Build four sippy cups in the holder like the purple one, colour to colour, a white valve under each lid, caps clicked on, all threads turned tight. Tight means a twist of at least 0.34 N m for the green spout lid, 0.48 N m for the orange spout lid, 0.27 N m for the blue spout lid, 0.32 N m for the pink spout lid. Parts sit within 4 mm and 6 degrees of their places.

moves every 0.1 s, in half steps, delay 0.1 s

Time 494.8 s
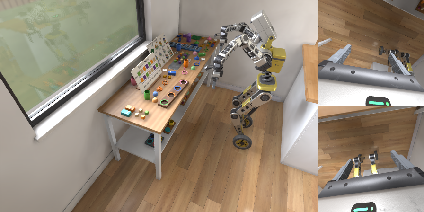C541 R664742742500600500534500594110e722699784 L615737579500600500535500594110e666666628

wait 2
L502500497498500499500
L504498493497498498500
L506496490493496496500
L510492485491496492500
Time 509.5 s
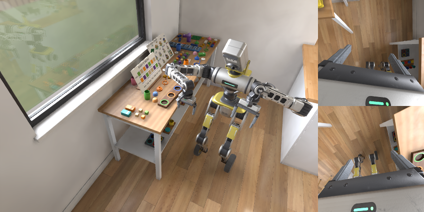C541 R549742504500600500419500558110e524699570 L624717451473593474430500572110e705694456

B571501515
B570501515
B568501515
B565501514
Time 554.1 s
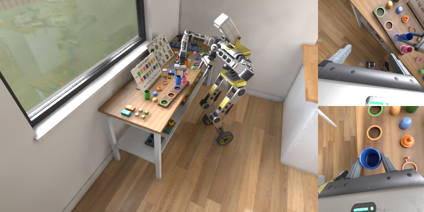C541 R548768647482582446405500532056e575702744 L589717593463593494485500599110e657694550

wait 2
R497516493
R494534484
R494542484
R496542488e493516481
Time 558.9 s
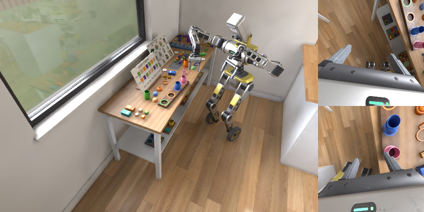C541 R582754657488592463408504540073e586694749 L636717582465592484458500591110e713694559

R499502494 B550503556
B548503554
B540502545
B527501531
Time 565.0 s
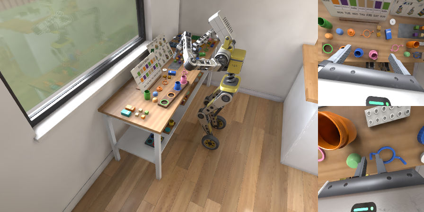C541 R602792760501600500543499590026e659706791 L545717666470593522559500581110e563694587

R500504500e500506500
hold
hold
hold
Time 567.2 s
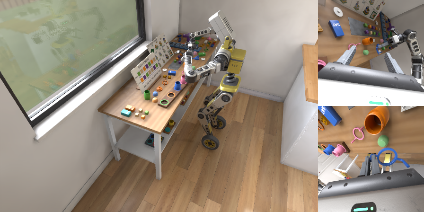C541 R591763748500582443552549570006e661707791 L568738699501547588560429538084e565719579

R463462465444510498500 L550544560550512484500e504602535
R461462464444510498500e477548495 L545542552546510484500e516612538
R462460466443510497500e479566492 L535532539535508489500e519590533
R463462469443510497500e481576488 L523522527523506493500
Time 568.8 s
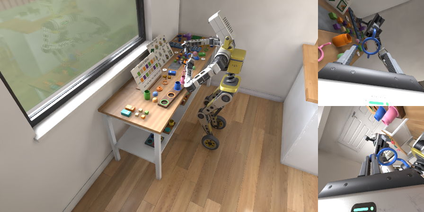C541 R572743732487501401561579493006e651736785 L581750717513499599550414493084e568750591

L503500540
L505500534500498500500
L503498528
L502500515
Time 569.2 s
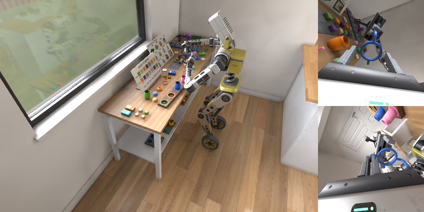C541 R572743732487501401561579493006e651736785 L582750726512497599550414491084e570757600

hold
L500500500
L500500500500500500460
L500500500500500500460
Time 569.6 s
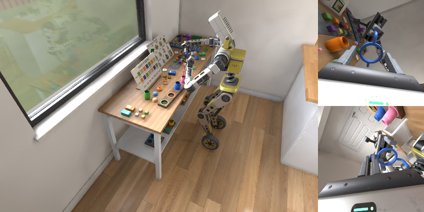C541 R572743732487501401561579493006e651736785 L583750728512497599550414492084e570759602

L500500500500500500460
L500500500500500500490
R500500500500500500528 L500500500500500500490
L500500500500500500490
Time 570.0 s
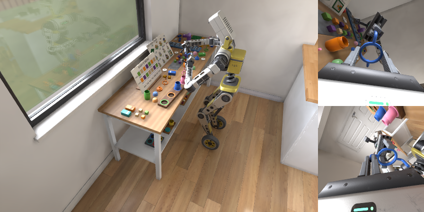C541 R572743732487501401561579493015e651736785 L583750728512497599550414492063e570759602

hold
hold
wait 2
R504500524e502512497 L496500476
R508500548502500501500e505516496 L487500454498496496500
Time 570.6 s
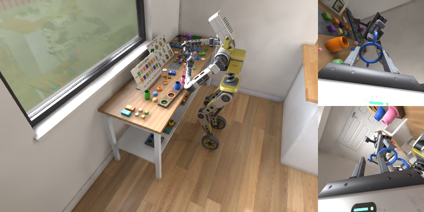C541 R572743733487501401561579493034e651736785 L583750727512497599550414492063e570759602

R513508551517500499500e510502504 L461500447487486487500
R520514543534500495500e515490510 L435500449473476478500
R522516526548500492500e517478513 L423500453466470471500
R522520509555500492500 L419500456464466470500
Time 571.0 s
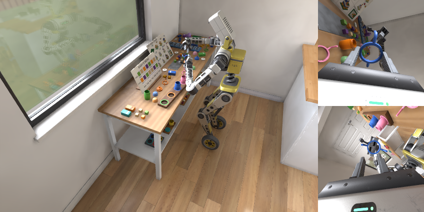C541 R575745743487518403562578506034e653737786 L572750716499511599539409510063e573757591

R521520504556500493500 L417502455464466470500
R523520505556500493500 L420500454464466470500
R523518505556500493500 L428504449464466470500e474458496
R522516507558500492500 L436508445464466470500
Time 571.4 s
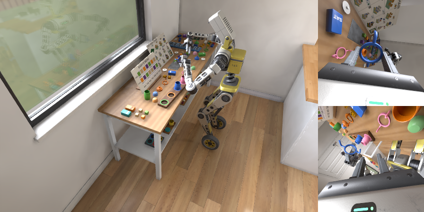C541 R580750744489558419566565538034e657729789 L555750706481539590511410542063e571753588

R522516509558500492500 L447512438464466470500
R522516509556500493500 L456514434464468470500
R522514509554500494500 L467516429463468469500
R520510510549500493500e487466499 L477518424463466469500
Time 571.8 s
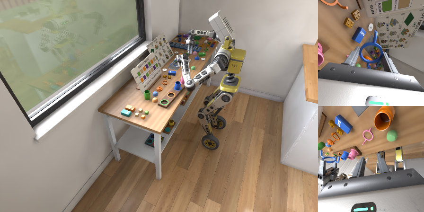C541 R585753746493587452569539561034e657721790 L543753692472567569478426563063e567744587

R516508508539500494500e485466498 L486522418463466472500
R511504505527500496500e489478498 L496526412463468472500
R505502503514500497500e494490498 L506528409463466469500e499486494
L512528406463466469500e502480482
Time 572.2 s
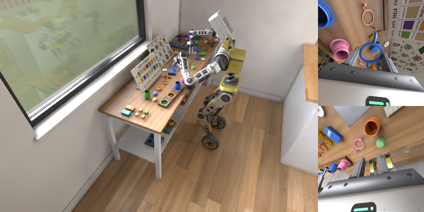C541 R588754748497597477571519568034e655714790 L542758670477590537442457570063e565737585

L514530403463468469500
L515530405464468470500
L516540415468470472500
L515550429473476478500e513494475
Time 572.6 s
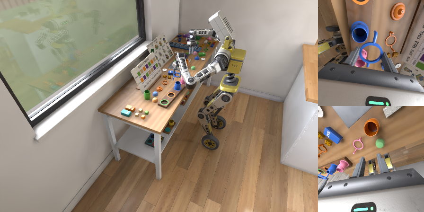C541 R588754748497597477571518568034e654714790 L545766650494600507420490559063e567734580

L508550458484486488500e510490480
L502542485494494494500e506498490
L501524498e502500497
L502508501e501502498
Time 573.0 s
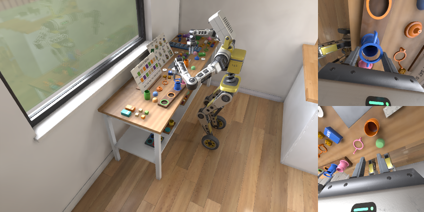C541 R588754748497597477571518568034e654714790 L546774644500600500416500554063e569733577

hold
L500500500
hold
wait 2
L500502500500496500500
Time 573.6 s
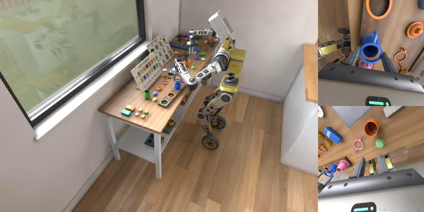C541 R588754748497597477571518568034e654715790 L546775644500600500416500554063e569733577

L500504500500494500500
L500504500500494500500
L503504499501496498500
L503502499501496498500
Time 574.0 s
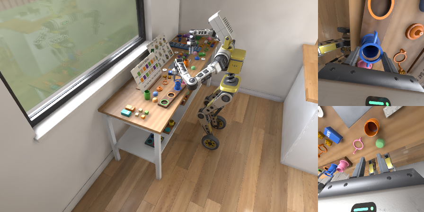C541 R588754748497597477571518568034e654715790 L547775644500600500414500551063e569733577

L500502500500494500500
L500504500500494500500
L501504498501494498500
L501504498501494498500
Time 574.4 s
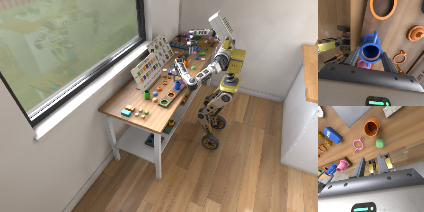C541 R588754748497597477571518568034e654715790 L547776644501600500412501547063e569734577

L500506500500496500500
L500508500
L500510500
L500510500
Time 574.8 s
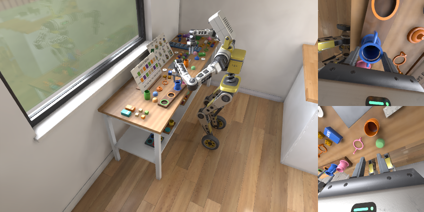C541 R588754748497597477571518568034e654715790 L547778644501600501411501545063e569734576

L500510500
L500510500
L500510500
L500510500
